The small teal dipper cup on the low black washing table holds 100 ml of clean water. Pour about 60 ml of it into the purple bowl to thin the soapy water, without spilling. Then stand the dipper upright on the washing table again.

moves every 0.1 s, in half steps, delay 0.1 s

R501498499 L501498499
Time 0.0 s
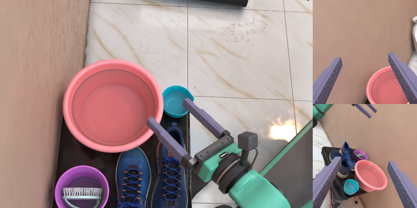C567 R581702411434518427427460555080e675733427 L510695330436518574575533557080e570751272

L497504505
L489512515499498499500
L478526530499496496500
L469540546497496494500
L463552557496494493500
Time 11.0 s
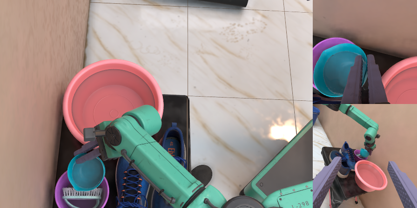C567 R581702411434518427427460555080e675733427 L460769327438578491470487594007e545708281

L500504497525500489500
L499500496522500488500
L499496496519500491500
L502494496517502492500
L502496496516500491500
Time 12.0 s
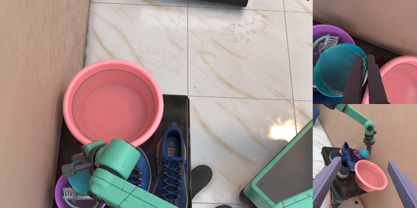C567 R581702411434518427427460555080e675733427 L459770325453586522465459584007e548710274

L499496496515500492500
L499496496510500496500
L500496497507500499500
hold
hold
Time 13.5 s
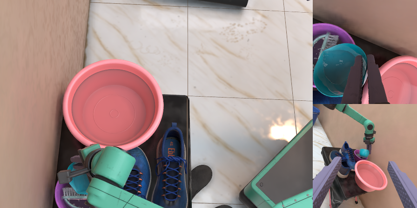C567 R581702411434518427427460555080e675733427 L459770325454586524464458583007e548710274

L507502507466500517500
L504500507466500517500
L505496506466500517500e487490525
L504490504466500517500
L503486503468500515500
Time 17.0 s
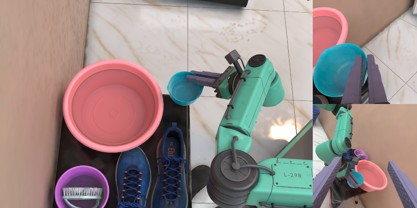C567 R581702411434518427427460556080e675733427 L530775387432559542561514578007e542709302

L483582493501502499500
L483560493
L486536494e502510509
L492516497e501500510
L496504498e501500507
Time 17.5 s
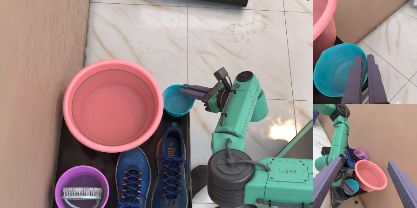C567 R581702411434518427427460556080e675733427 L526792386433560544562513577007e543717304

hold
hold
hold
hold
L500498497
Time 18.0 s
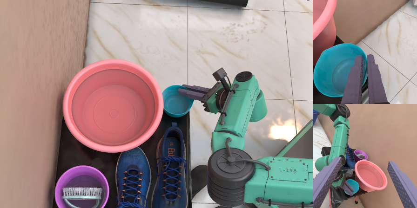C567 R581702411434518427427460555080e675733427 L526793386433560544562513577007e543716304

hold
hold
hold
L499500499499500501527
hold
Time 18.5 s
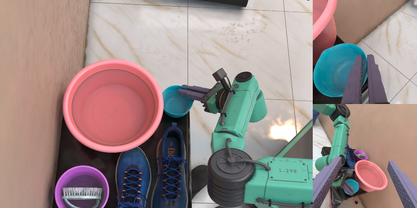C567 R581702411434518427427460555080e675733427 L526793386433560544562513577007e543716304

L501498499
hold
L506492497
L513484491
L524468484
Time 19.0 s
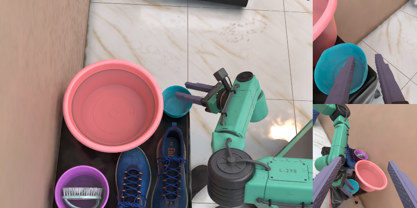C567 R581702411434518427427460555080e675733427 L527792386433560543562514577034e543716304

L534452478
L537434475
L535418477e497466473
L532414479501500501540e497462476
L529418482500500500540
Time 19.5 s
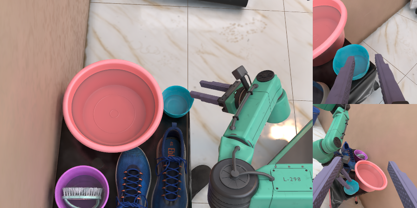C567 R581702411434518427427460555080e675733427 L535777380433560544562514577034e542710297

L522432486500500500540
L516450491500500500525
L509470495
hold
L500496500
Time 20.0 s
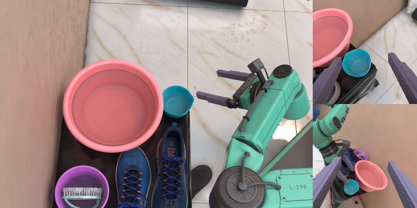C567 R581702411434518427427460555080e675733427 L541762377433560544562513577080e542704293

L500498500
hold
hold
hold
hold
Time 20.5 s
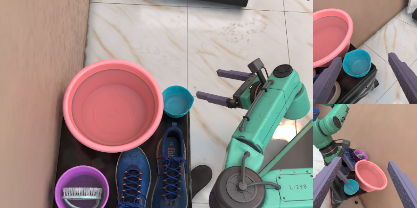C567 R581702411434518427427460555080e675733427 L540761377433560544562513577080e542704293

hold
hold
hold
hold
hold
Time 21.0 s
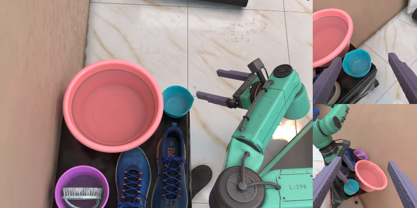C567 R581702411434518427427460555080e675733427 L540762377433560544562513577080e542704293

hold
hold
hold
hold
hold
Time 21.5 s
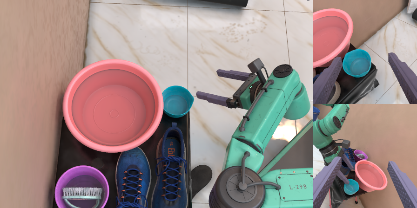C567 R581702411434518427427460556080e675733427 L540762377433560544562513577080e542704293

hold
hold
hold
hold
hold
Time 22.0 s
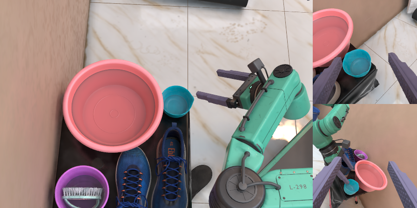C567 R581702411434518427427460556080e675733427 L540762377433560544562513577080e542704293

done
